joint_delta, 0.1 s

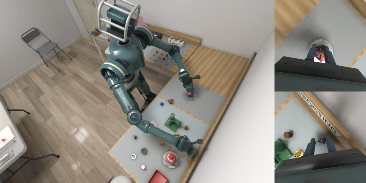R joints 63 36 -67 39 -86 59 -55, 644 -337 51, 32 34 -89, 74 -67 1, 34. L joints 53 23 -71 90 -149 87 78, 536 107 63, 42 13 -90, 29 -96 -1, 28. Torso joints 447. Base. Camera 556 -643 1024, -38 47 -79, 88 46 -15

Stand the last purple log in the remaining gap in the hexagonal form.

R500500500500500500500486
